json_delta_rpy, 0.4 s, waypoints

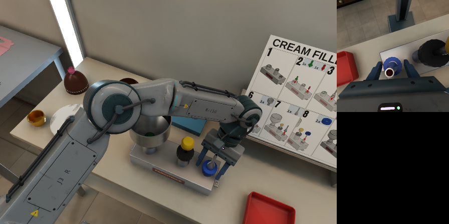R 545 -244 88, -45 6 -89, 11 99 1, 62. Camera 219 -242 765, 53 26 -81, 51 -86 6

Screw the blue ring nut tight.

{"arm": {"position": {"x": -0.5, "y": -1.1, "z": 0.6}, "rotation": {"roll": -0.2, "pitch": 0.1, "yaw": 26.8}, "grip": 0.20}}
